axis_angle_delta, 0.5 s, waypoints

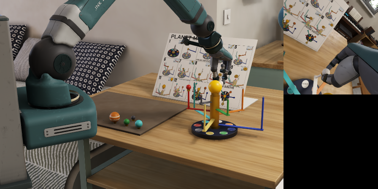R 681 161 986, -1 0 -100, 97 22 0, 7, tips 15 30 124, 16 59 125, 6 45 63. Base. Camera -169 -1032 1372, 40 87 -29, 91 -42 -3

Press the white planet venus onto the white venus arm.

position: 0.0 0.0 -1.3; gripper: 0.0; thumb: 0.4 3.2 -1.3; index: 0.6 -3.0 -1.4; middle: 0.0 0.0 0.0
base: 0.0 0.0 0.0
